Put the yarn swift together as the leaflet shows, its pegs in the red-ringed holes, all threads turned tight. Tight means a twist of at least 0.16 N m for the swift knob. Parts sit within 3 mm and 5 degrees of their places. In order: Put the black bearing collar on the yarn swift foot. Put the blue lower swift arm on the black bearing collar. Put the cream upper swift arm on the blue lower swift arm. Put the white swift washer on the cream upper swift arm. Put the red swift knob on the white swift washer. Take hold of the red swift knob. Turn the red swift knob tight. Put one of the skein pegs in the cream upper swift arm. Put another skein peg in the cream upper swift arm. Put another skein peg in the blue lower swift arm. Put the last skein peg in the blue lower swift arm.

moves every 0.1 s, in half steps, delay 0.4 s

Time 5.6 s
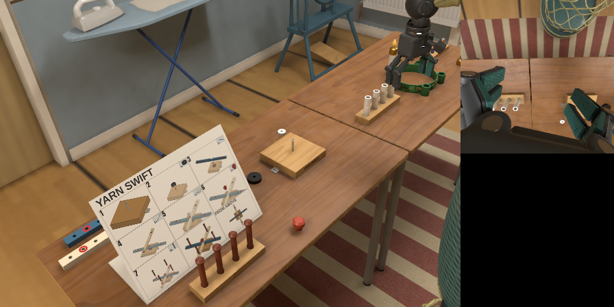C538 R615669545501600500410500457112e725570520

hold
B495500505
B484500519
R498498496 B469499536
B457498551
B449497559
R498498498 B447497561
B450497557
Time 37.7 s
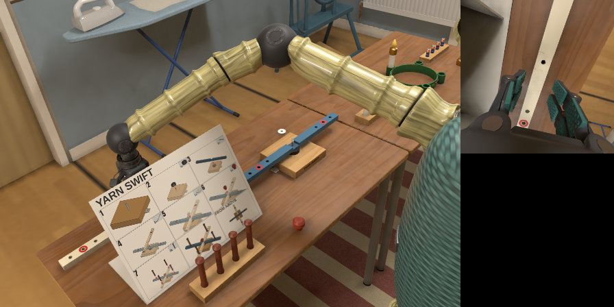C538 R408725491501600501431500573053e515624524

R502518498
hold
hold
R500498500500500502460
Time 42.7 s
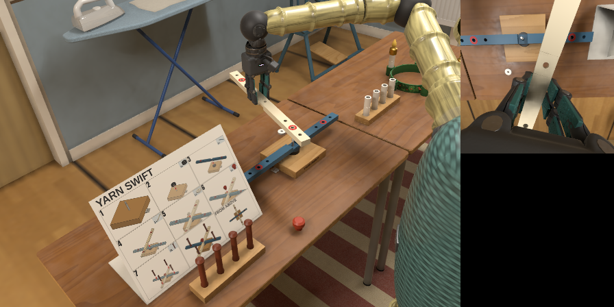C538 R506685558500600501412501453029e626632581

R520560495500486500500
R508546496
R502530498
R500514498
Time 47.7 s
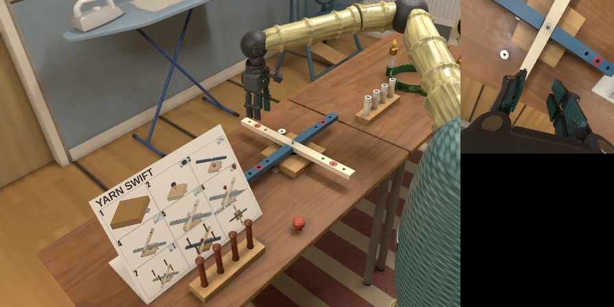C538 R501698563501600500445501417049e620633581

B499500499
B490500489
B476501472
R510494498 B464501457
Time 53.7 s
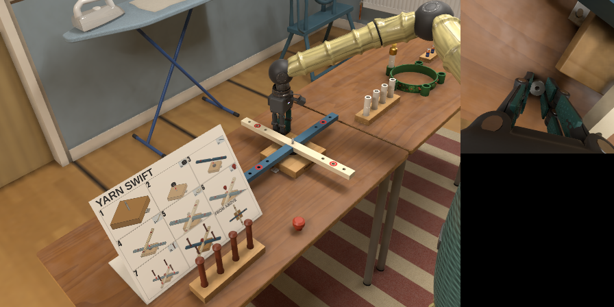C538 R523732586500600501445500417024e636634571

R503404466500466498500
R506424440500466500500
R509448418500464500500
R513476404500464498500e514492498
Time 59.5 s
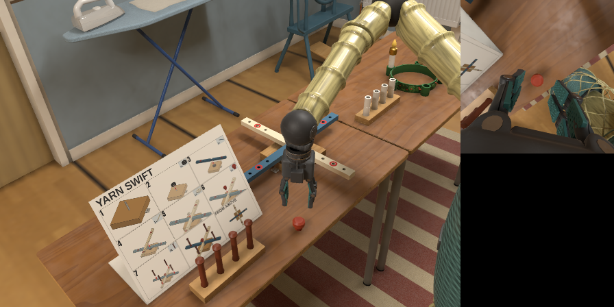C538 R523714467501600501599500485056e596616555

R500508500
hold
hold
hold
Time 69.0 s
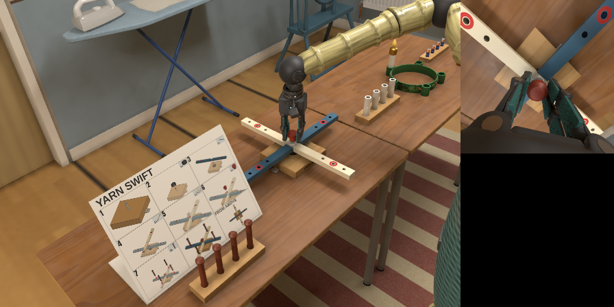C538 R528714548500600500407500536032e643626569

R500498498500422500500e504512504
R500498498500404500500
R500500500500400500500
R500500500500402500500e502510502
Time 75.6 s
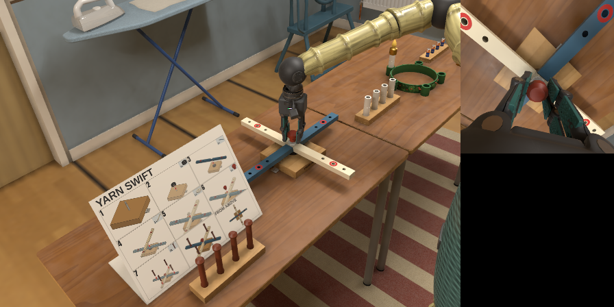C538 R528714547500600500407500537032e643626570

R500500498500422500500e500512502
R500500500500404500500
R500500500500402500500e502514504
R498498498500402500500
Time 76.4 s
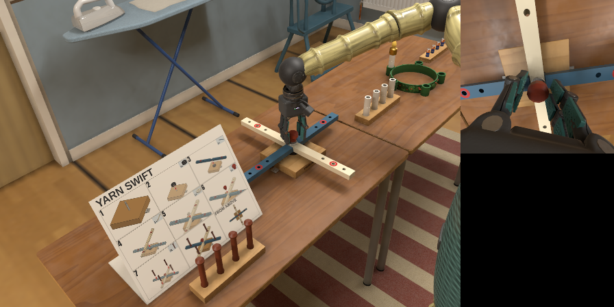C538 R529715547501600500413501451045e643629570

R500500500500402500500e500510502
R500498498500402500500
R500498498500400500500e500512502
R500498498500400500500
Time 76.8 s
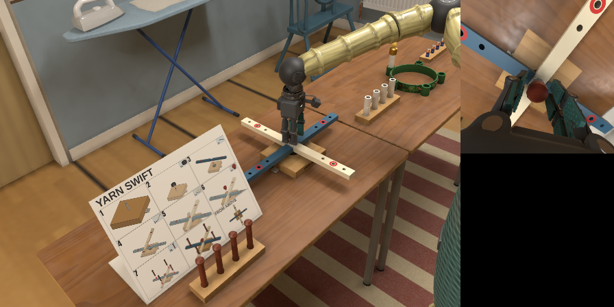C538 R529715547501600500470500404045e644630571

R500500500500402500500e500510502
R500498500500402500500
R500500500500402500500e500510502
R500500498500402500500
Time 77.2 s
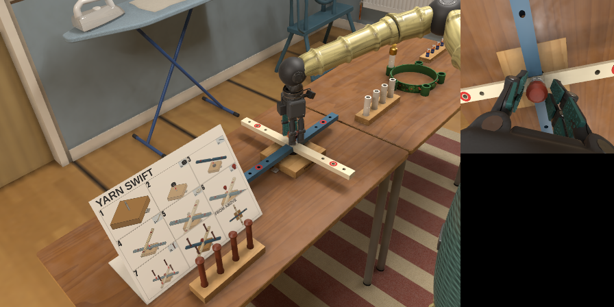C538 R529714547501600500545499410045e644632571

R500500498500402500500e500508502
R500498498500400500500
R500500498500400500500e502510502
R498500498500402500500
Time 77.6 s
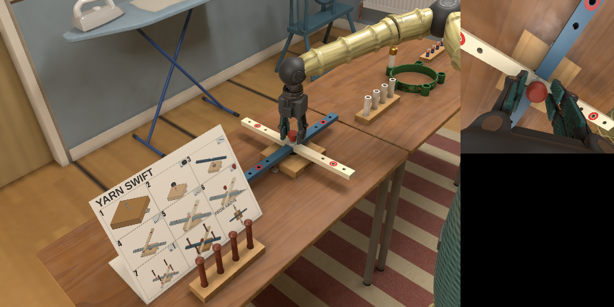C538 R529715547501600500597499474045e644634572

R500500500500402500500
R500498500500402500500e502510502
R500498498500402500500
R500500500500402500500
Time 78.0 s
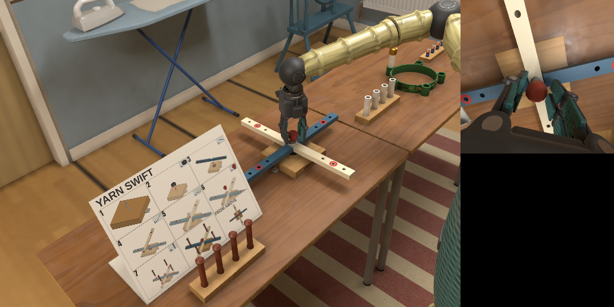C538 R529715547501600500588499548045e644636572

R500498500500402500460e500504500
R500498498500428500460
R500500500500468500460
R500500500500492500490
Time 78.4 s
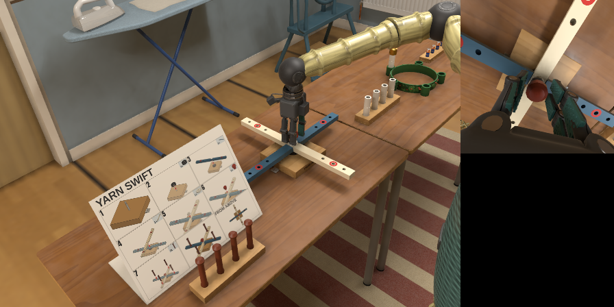C538 R529715547501600500531500595045e645637572

R500500500500500500490
R500500500500502500490
hold
hold
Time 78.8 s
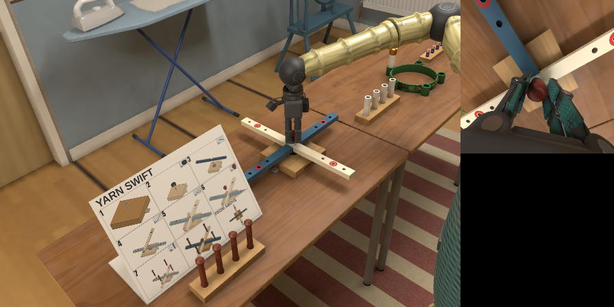C538 R529714547501600500507500600032e645637572

hold
R500500500500542500500
R500500500500584500500e498498500
R500500500500598500500
R500500500500600500500e500498500
R500500500500600500500
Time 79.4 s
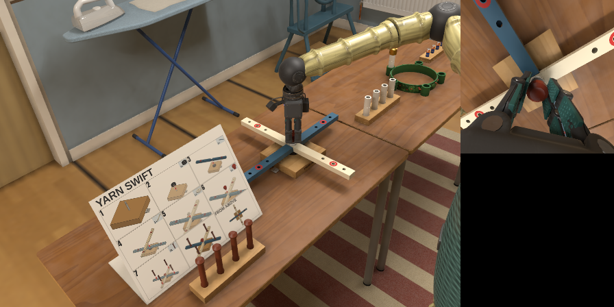C538 R529714547501600500520500598032e645637572

R500500500500600500500
R500500500500600500500e498494498
R502500500500598500500
R502500500500598500500e500494498
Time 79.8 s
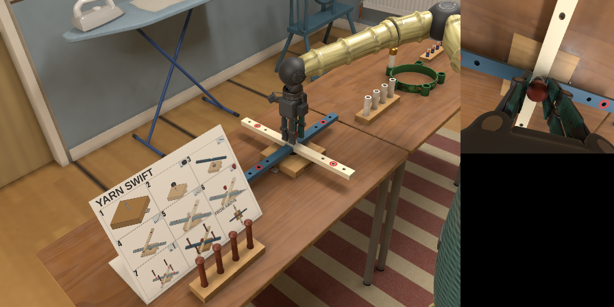C538 R528714547501600500587499549032e645636572

R502500500500600498500e500498500
R502500500500600498500
R502500500502598498500
R502500500502598498500e496492498
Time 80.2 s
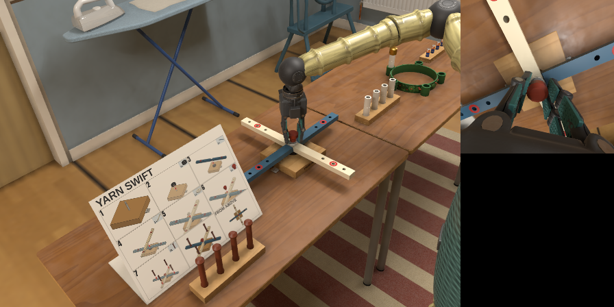C538 R528714547501600499599499485032e644634572

R502500500500600498500
R502500500500600500500e500492498
R502500500500600500500e502498500
R502500500500600498500
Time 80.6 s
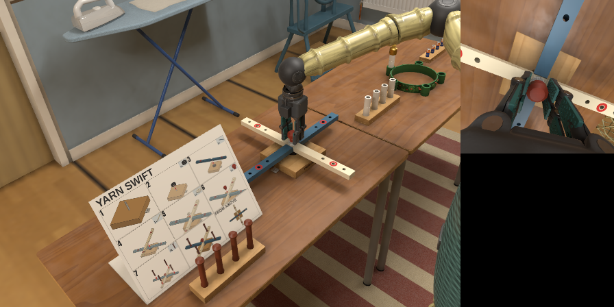C538 R528714547501600500562499421032e644633571

R502500500500598498500
R502500498500598498500e500492498
R502500498500600498500
R502500498500600500500e498494498
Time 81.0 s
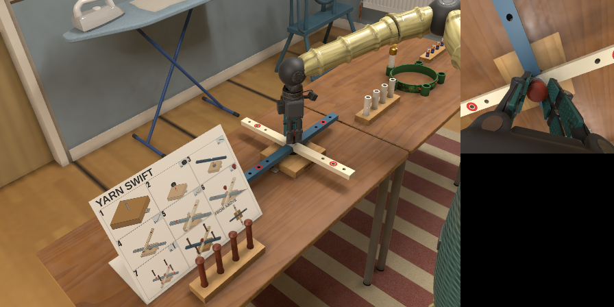C538 R528714547501600500481500402032e644631571

R502500498502598498500
R502502498500598498500e498490498
R502502498500600500500
R502502498500600498500e496492498
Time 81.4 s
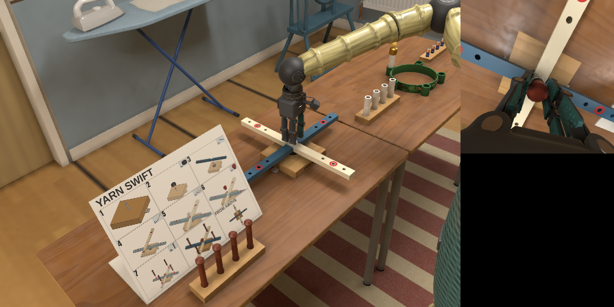C538 R528714547501600500424500435032e644629570

R502502498500598498500
R502502498500572500500
R502502498500532498500
hold
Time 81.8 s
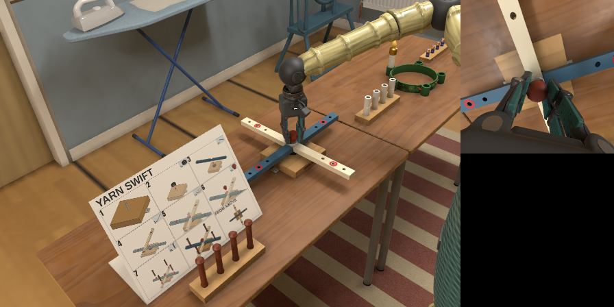C538 R528715547501600500400501505032e643627570

hold
R502500498500498498513
R502500498500492498500e500508502
R502500498500458500500e504514504
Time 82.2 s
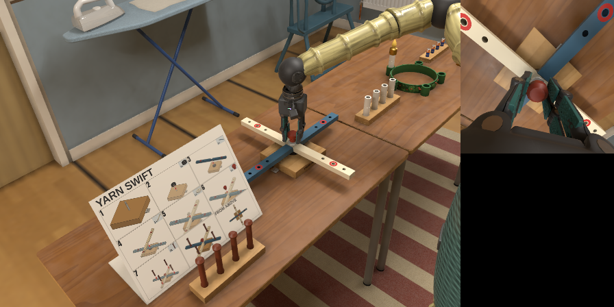C538 R528715547501600500407501537032e643626569

R502500498500420500500
R502500498500402498500e498508502
R500500498500398498500
R498500500500400500500e500508502
R498498500500402500500
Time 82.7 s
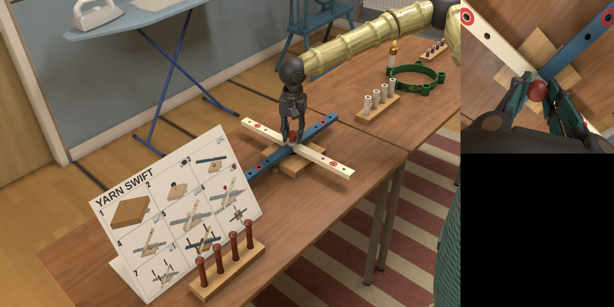C538 R529715547500600500401500516034e643627570

R500498498500402500500e504514504
R500500498500400500500
R500502500498400500500
R500498498500402500500e502508502
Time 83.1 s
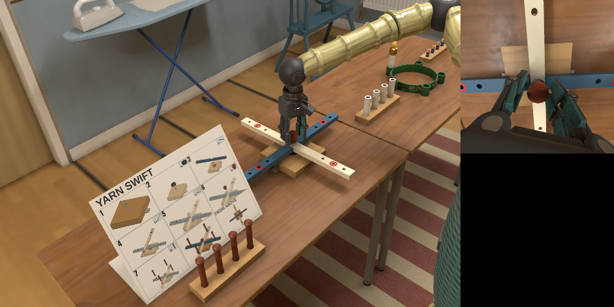C538 R529715548501600500418501443045e643629570

R500498498500402500500
R500500500500402500500e502510502
R500500500500402500500
R500500498500402500500e502510502
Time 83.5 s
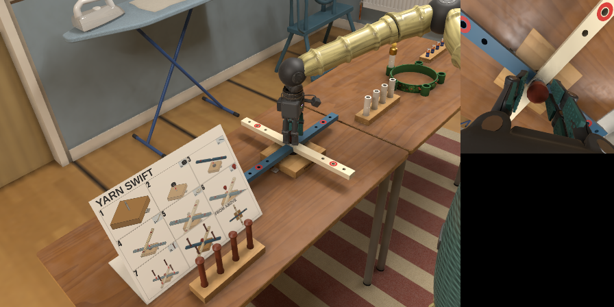C538 R529715548501600500480500402045e644631571

R500498498500400500500
R500500498500400500500e502508502
R500498498500402500500
R500500500500402500500e502508502
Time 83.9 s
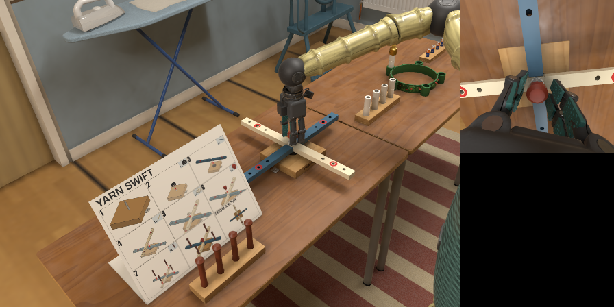C538 R529715547501600500560499420045e644633571

R498498500500402500500
R500500498498402500500e502510502
R500498498498400500500
R500500500500400500500
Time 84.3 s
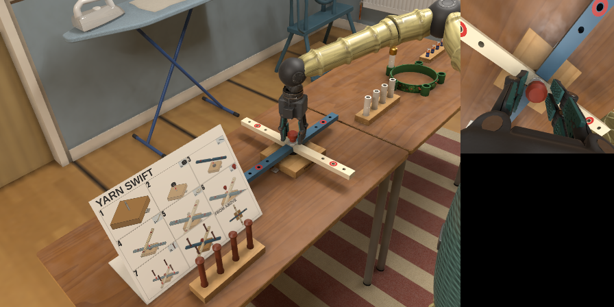C538 R529715547501600500597499474045e644635572

R500500500500402500500e502508502
R500500498500402500500
R500500498500402500500e502510502
R500498498500402500460
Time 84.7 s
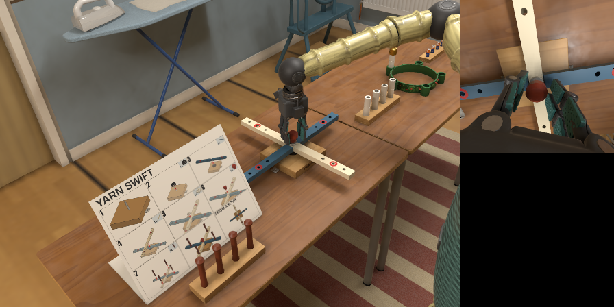C538 R529715548501600499588499548045e644635572

R500498500500428500460
R500498500500468500460
R500500500500494500467
hold
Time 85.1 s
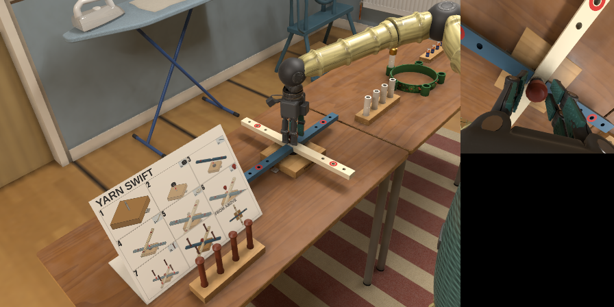C538 R529715547501600500531500595045e645637572

hold
R500500500500542500500e502500500
R500500500500584500500
R500500500500598500500e500500500
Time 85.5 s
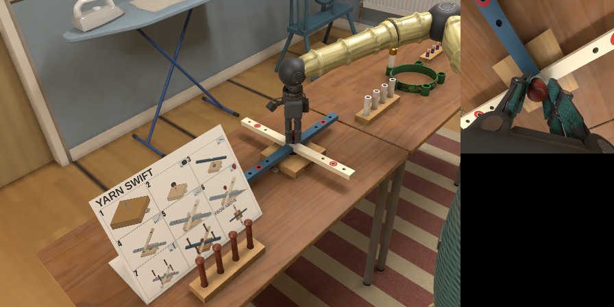C538 R529715547501600500508500600032e645637572

R500500500500600500500
R500500500500600500500
R500500502502600500500e498492498
R500500502502600500500
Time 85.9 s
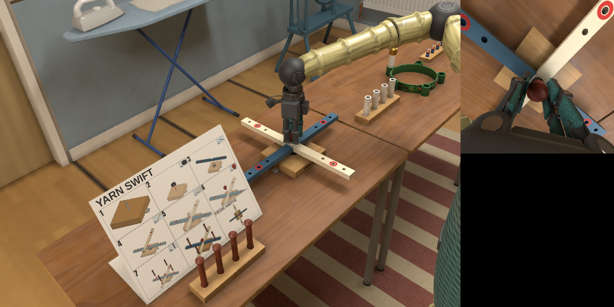C538 R529715547501600500555500584032e645637572

R502500502500600500500e500494498
R502500502500600500500e502500500
R502500502502600498500
R502500502502600498500
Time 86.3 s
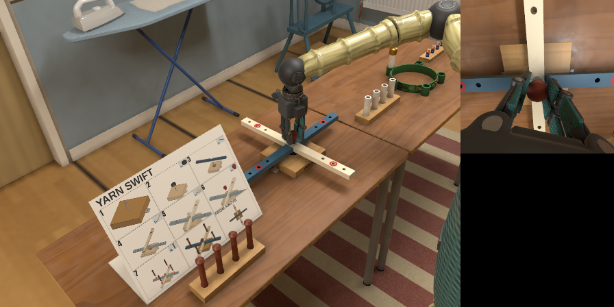C538 R528715547501600500597499523032e644635572

R502500500502600500500e500492498
R502500500500600498500
R504500500500600498500e502498500
R504500500502600498500
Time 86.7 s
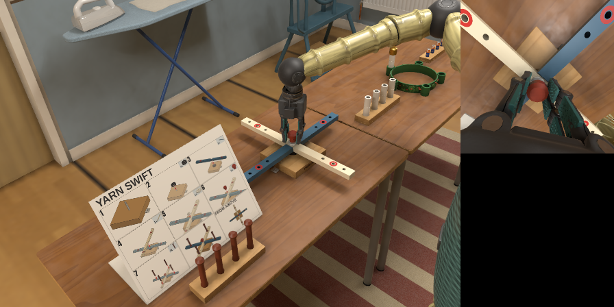C538 R528715547501600500586499450032e644633571

R504500500500598498500
R504500500500598498500e498492498
R504500500500600498500
R504500498500600498500e498492498
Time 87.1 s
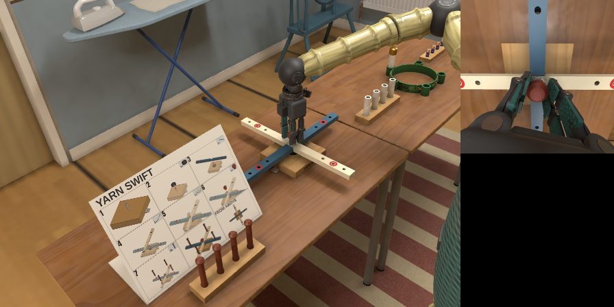C538 R528715547501600500528500404032e644632571

R504500498500600498500
R504500498500600498500e498492498
R504500498500600498500
R502500498500600498500e496492498
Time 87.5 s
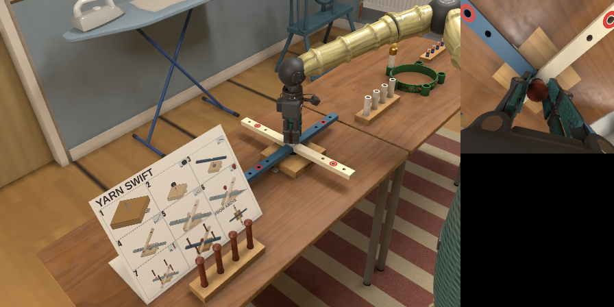C538 R528715547501600500455500411032e644630571

R502500498500600498500
R502500498500600498500e498492498
R502500498500598498500
R502500498500572498500
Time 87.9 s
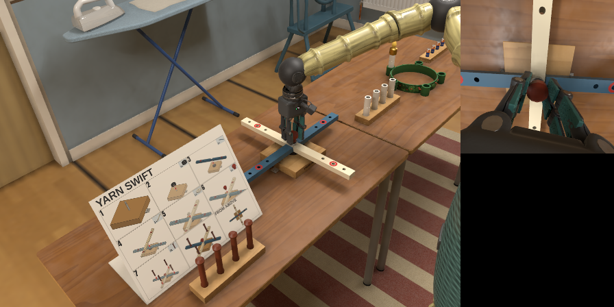C538 R528715548501600500406501467032e643628570

R502500498500532498500
Re500506502
hold
hold
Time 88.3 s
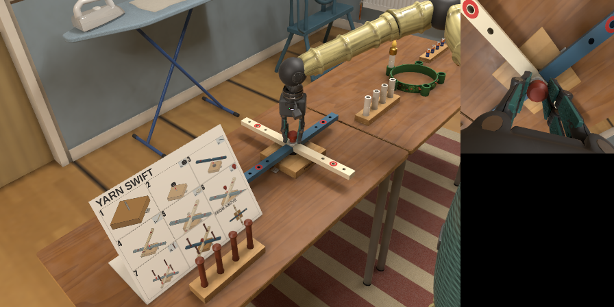C538 R529715548501600500406501534032e643626569

R500500498500500498513
hold
R500500498500492500500
R500500498500458500500
